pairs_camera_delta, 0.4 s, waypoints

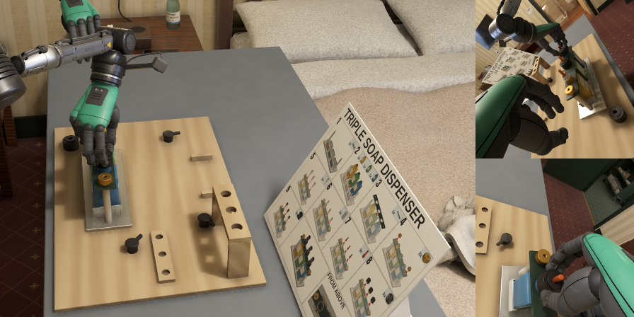R -259 -7 1326, -3 85 53, -29 50 -81, 26, tips 14 24 124, 24 64 125, 6 67 125, -10 43 56, -22 42 51. L -357 -236 1557, 14 93 35, -38 -28 88, 20, tips 15 -29 125, 24 -64 125, 6 -64 126, -10 -40 66, -21 -39 59. Base. Camera 902, 4 -82 -56

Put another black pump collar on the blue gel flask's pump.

R: position x=+0 y=+0 z=+0 rotation rx=+0.0 ry=-0.2 rz=+0.1 grip=+10 thumb thumb_x=+0 thumb_y=-6 thumb_z=+0 index index_x=+0 index_y=+7 index_z=+0 middle middle_x=+0 middle_y=+6 middle_z=+0 ring ring_x=+0 ring_y=-1 ring_z=+1 little little_x=+1 little_y=-1 little_z=+1 | L: position x=+0 y=+0 z=+0 grip=-1 thumb thumb_x=+0 thumb_y=+0 thumb_z=+0 middle middle_x=+0 middle_y=+0 middle_z=+0 ring ring_x=+0 ring_y=+0 ring_z=+0 little little_x=-1 little_y=+0 little_z=-1 | base forward=+0 left=+0 turn_left=+0.0
